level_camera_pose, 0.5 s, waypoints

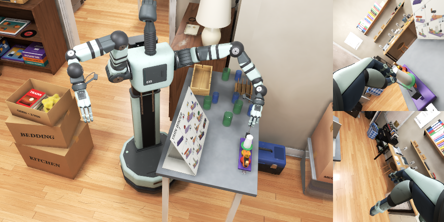R -350 976 958, 0 100 0, 35 0 -94, 81, tips 13 -10 103, 18 89 104, 3 90 105, -11 90 102. L 499 1229 1123, -11 94 -33, 25 35 90, 0, tips 12 -34 104, 21 -42 105, 4 -42 105, -8 -36 47. Base. Camera 1382, 1 71 71, 100 -1 0
R413744490500600500535500406081t500500500i500500500m500500500r500500500 L625807531489594467525535590000t500500500i500500500m500500500r500500500 B500500500

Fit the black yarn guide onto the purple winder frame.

L625811531492593465525536590000t503484493i496509496m500508496
